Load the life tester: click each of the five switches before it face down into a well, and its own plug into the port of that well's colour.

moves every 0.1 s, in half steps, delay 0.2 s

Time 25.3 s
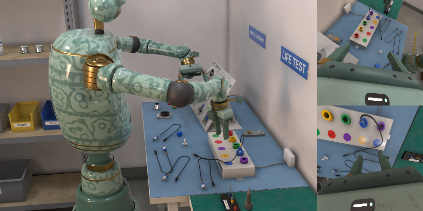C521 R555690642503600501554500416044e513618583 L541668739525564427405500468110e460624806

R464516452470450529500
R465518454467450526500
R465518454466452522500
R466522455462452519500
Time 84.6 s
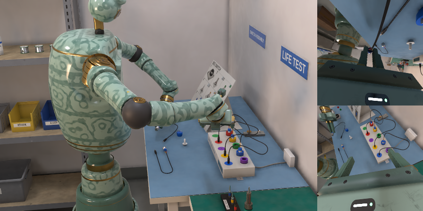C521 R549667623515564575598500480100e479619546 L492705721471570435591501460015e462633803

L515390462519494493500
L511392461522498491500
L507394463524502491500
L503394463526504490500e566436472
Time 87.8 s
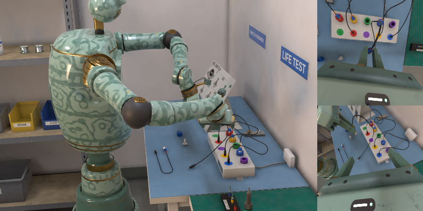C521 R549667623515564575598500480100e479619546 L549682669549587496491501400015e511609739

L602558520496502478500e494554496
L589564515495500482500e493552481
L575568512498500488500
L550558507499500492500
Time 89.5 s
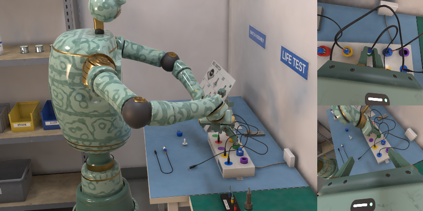C521 R549668623515564575598500480100e479619546 L578707674564576493488500401015e508631732

hold
hold
hold
hold
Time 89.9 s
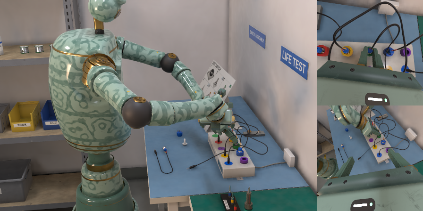C521 R549667623515564575598500480100e479619546 L578708674564576493488500401015e508632732

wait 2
L500506500
L498512501
L498516501
L498520501501500502500
L498524501500500506500
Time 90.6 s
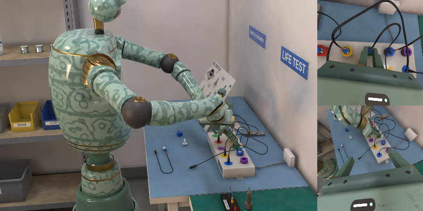C521 R549667623515564575598500480100e479619546 L578709674565576492488500401015e507632731

L496526501
L496524501
hold
hold
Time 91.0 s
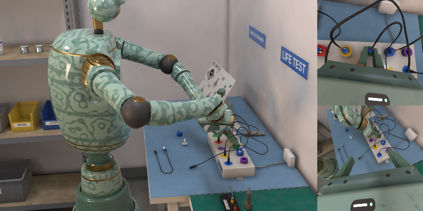C521 R549667623515564575598500480100e479619546 L578710674565576492489500401015e507633730

hold
L496510501501500502500
L498502501501500502510
L498500501499500503509
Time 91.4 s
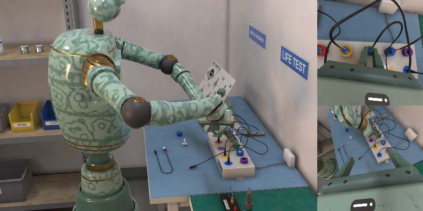C521 R549667623515564575598500480100e479619546 L578710674565576493488500401015e507633730

hold
L501500502500500500500
L500498500
L502490499e504488499
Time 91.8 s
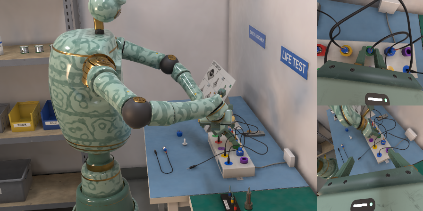C521 R549667623515564575598500480100e479619546 L578710674565576492488500401024e507633731

L504480500e506482500
Re498508501 L506476500
L504480500
L502488499
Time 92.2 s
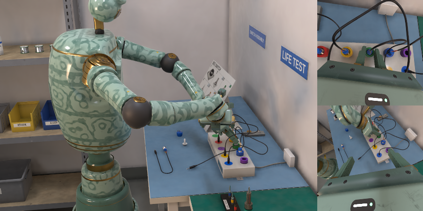C521 R549667623515564575598500480100e479620546 L579707674565576492488500401024e508631731

R500498500
hold
L500498500500500500484
hold
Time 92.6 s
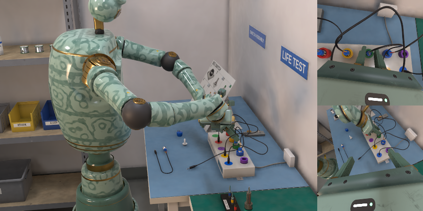C521 R549667623515564575598500480100e478620546 L579706674565576492488500401024e508630731

hold
hold
L498500501
L498506501
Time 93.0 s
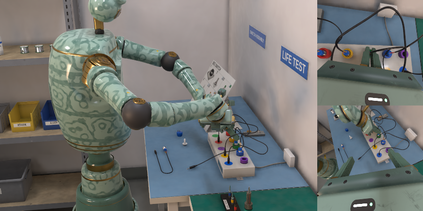C521 R549667623515564575598500480100e478620546 L579706674564576492488500401006e508630731

L500512500
L498516501
L496522501
L496526501
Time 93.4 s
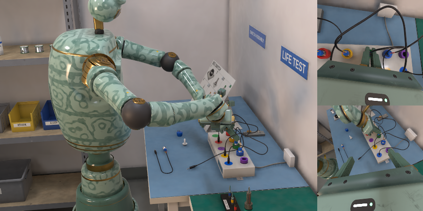C521 R549667623515564575598500480100e478620546 L580706674565575492488500401006e508631731

L496528501
L494528502
hold
hold
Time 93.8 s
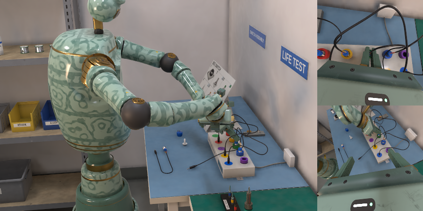C521 R549667623515564575598499480100e478620546 L580706673566574492488500401006e508631731

L497512503
L497498503500500506524
L497494503
hold
